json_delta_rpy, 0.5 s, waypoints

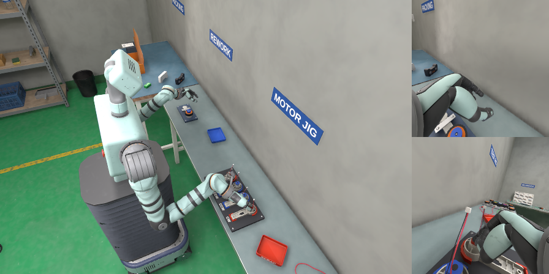R 461 -391 49, 62 -18 -76, 6 -96 28, 0, tips 18 36 68, 15 37 103, 5 37 62. L 488 338 161, 69 -40 -61, -50 -87 0, 18, tips 13 -18 105, 12 -61 106, 5 -36 62. Base. Camera 33 -860 1080, 29 65 -70, 92 -40 0

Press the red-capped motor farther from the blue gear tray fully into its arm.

{"right": {"position": {"x": -10.8, "y": 0.7, "z": 10.9}, "rotation": {"roll": 0.6, "pitch": 1.0, "yaw": 0.0}, "thumb": {"thumb_x": 0.0, "thumb_y": 0.5, "thumb_z": -0.1}, "index": {"index_x": -0.9, "index_y": 1.0, "index_z": 0.0}, "middle": {"middle_x": 0.0, "middle_y": 0.1, "middle_z": 0.1}}, "left": {"position": {"x": 2.7, "y": -2.4, "z": -0.5}, "rotation": {"roll": 0.1, "pitch": 0.1, "yaw": 0.0}, "thumb": {"thumb_x": -0.1, "thumb_y": -0.1, "thumb_z": 0.0}, "index": {"index_x": -0.1, "index_y": 0.2, "index_z": 0.0}, "middle": {"middle_x": 0.0, "middle_y": -0.1, "middle_z": 0.2}}, "base": {"forward": -0.1, "left": 0.1, "turn_left": 0.0}}
